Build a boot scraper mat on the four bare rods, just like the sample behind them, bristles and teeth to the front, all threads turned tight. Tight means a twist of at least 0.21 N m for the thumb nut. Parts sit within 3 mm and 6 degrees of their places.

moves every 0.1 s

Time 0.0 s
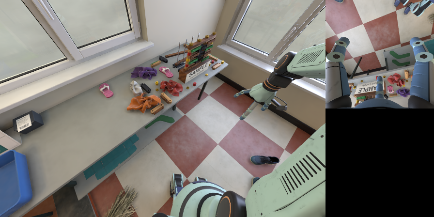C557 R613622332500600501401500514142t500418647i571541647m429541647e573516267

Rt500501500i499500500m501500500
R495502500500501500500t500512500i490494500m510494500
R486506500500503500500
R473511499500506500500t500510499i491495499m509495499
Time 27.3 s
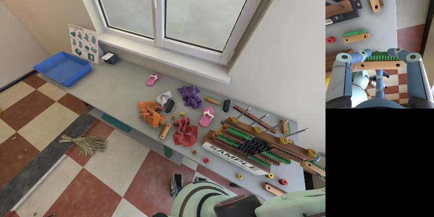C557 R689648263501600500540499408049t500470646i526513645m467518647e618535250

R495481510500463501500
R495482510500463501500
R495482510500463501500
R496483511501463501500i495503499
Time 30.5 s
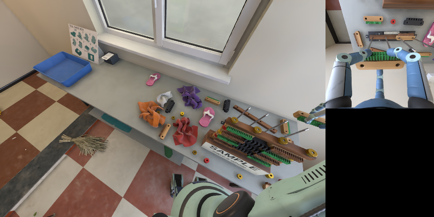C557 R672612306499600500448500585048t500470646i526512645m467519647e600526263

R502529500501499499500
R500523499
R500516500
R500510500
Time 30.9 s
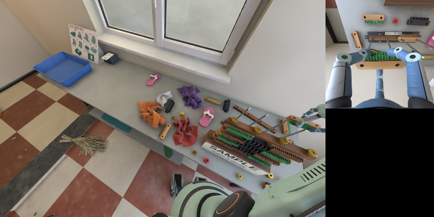C557 R672623306500600500447500585048t500470646i526512645m467519647e602528264

R499508499i495502499m510492497
R499505499
R499504499
R500504501
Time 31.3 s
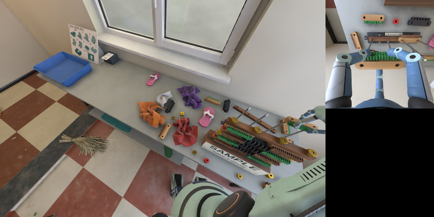C557 R672626306500600501447500585048t500470646i525513645m466518647e603529265

R501503502
R501504501
R500505499
R499508499
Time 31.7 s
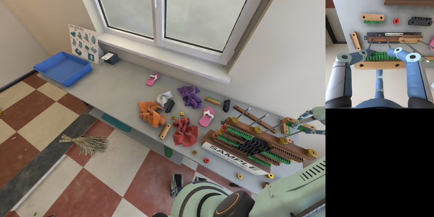C557 R672628306500600501447500585048t500470646i525513645m466518647e603529265

R500511500
R500519500503500498500
R499527499507500496500
R499533498509500495500i495502499
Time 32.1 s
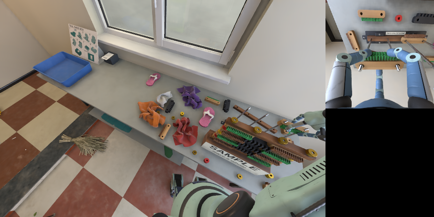C557 R672638306504600507447496585048t500470646i525513645m466518647e604530265

R499537499508500496500
R500543500505500497500i496500499m512495497
R500548500
R500550500
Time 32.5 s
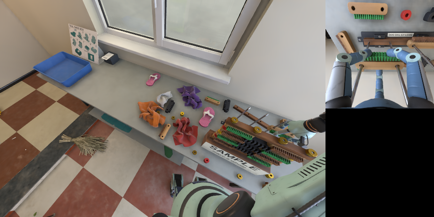C557 R672657306507599513447493585048t500470646i525512645m466518647e609536268

R500550500
R499551500
R499547500
R499531500
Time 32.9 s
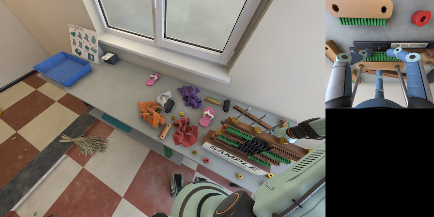C557 R672676306507599513447493585048t500470646i525512644m466518647e617548272

R499513500
R499503500
R500501501t500502500i498500500m509495499
Rt500501500i499500500m503498500
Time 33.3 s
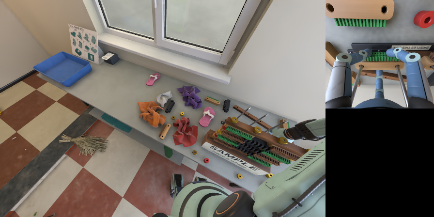C557 R672680306508599513447493585048t500470646i525512644m466518647e618550273

R500501500t500499500i501501500m499501500
Rt500497500i503502500m498502500
Rt500495500i505503500m496503499
Rt500490500i509506501m495503499
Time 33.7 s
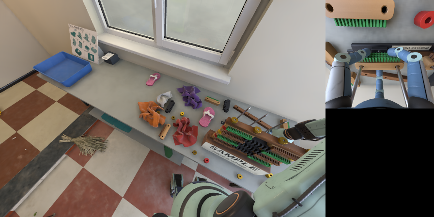C557 R672680306507599513447493585056t500466646i528514645m463521647e618550273

Rt500492501i508506502m498502500
Ri506505502m502499500
Ri503503501
Ri501502500m503499500
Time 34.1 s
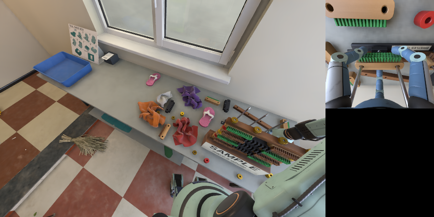C557 R672680306507599513447493585066t500459647i535520646m463521647e618550273

hold
hold
R500494500
R500486500
R500469500
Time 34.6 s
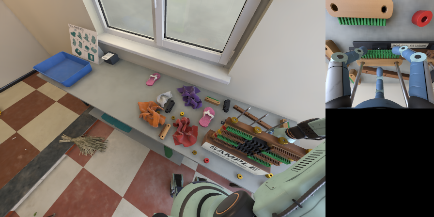C557 R672676306507599513447493585066t500459647i535520646m464521647e617548273

R500454500
R500444500
R500441500
R500441500
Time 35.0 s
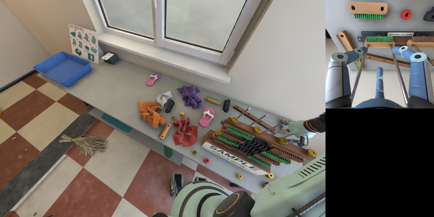C557 R672651306508599513447493585066t500459647i535520646m464521647e609535267

R501439500t500505500i495497500m505497500
R501440498i491495500m509495500
R502443493t500505500i496498500m504497500
R504460475499499501500t500505500i496498500m504497500
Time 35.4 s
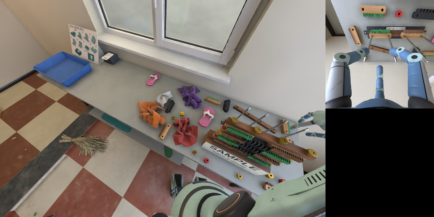C557 R673625303508599513447493584053t500465647i529517646m470517647e600524261

R507479457498498501500t500501500i499500500m501499500
R508501448498497501500t500504499i494497499m506497499
R507516446498496501500t500503500i498499500m502499500
R507526447497495501500t500504499i497498499m504498499
